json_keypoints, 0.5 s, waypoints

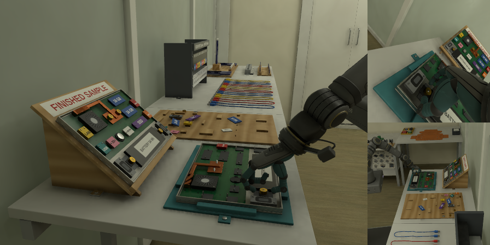R 491 293 783, 0 0 -100, 100 -10 0, 19, tips 13 18 90, 14 61 92, 5 37 61. Base. Camera 622 885 1124, 6 -95 -30, -100 -6 -1
{"arm": {"points": [490.7, 293.4, 902.5, 471.6, 294.8, 782.5, 510.0, 291.0, 782.6], "thumb": [13.2, 17.7, 90.3], "index": [14.4, 60.8, 91.8], "middle": [5.4, 36.9, 60.6]}, "base": [0.0, 0.0, 0.000]}

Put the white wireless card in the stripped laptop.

{"arm": {"points": [492.1, 285.5, 925.8, 472.8, 286.9, 805.8, 511.6, 283.1, 805.8], "thumb": [13.7, 17.6, 90.3], "index": [14.3, 60.0, 91.8], "middle": [5.4, 37.0, 61.9]}, "base": [0.1, 0.1, 0.000]}
